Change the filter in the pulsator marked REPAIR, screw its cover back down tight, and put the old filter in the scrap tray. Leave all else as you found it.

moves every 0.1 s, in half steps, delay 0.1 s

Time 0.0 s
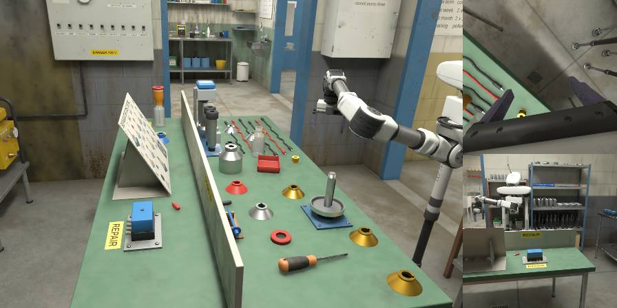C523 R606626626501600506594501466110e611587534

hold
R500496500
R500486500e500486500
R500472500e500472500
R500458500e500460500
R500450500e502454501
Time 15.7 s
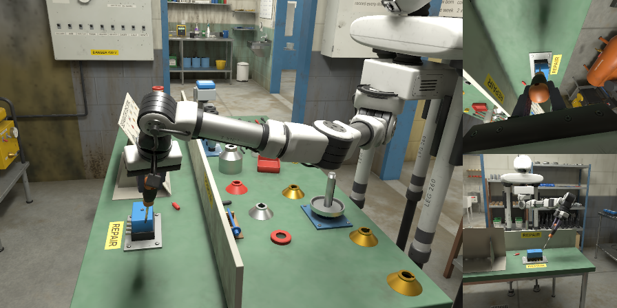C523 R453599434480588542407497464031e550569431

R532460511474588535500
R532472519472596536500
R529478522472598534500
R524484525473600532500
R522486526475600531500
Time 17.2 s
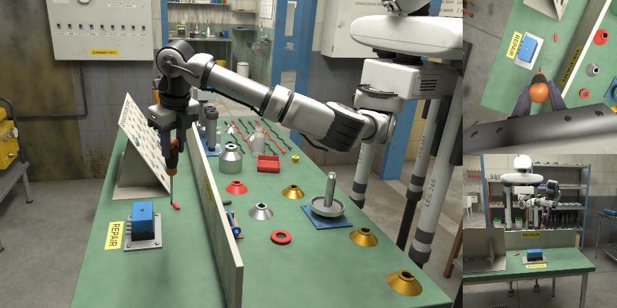C523 R463586451491598519575494566031e553559431

R473506516484606512500
R470506513485606510500
R466506510485606509500e463480538
R463506509486608507500e466478543
R461504508486608505500
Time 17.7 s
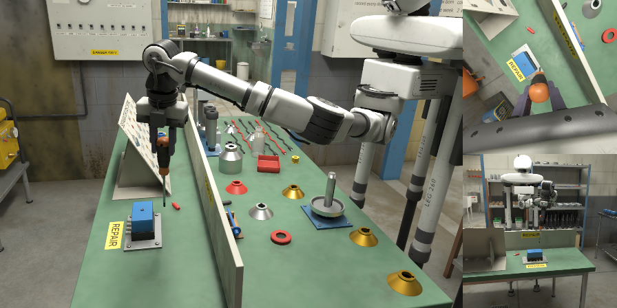C523 R456587455496599511597507478031e545558439

R458506510487606503500
R457502515489600501500
R458498520491590502500
R469492525494568500500
R482492522494544500500
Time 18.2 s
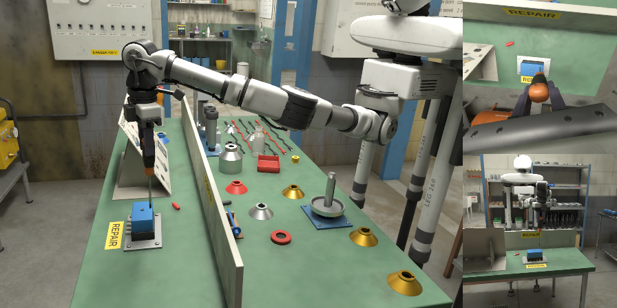C523 R446588459499600503543503410031e533555453

R493494513498522499500
R497496503
R500498500500500500500
hold
R500500500
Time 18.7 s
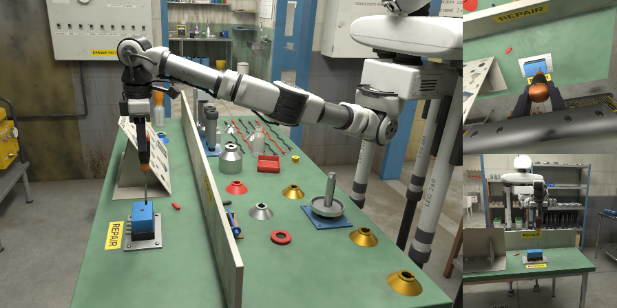C523 R443587462500600500523500403031e530554458

R498500499500500500490
R494506509
R487512519
R483520526
R483522525
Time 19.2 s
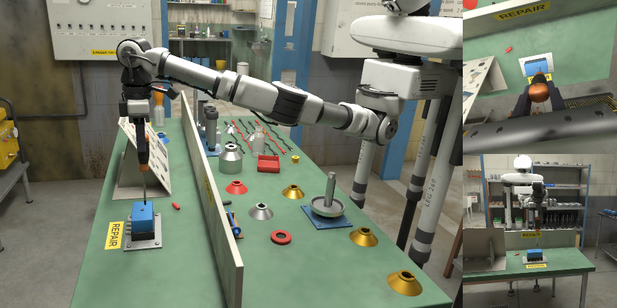C523 R442588464500600500523500403031e529555460

R488522515
R492520506
R496516501
R498512499
R500506500
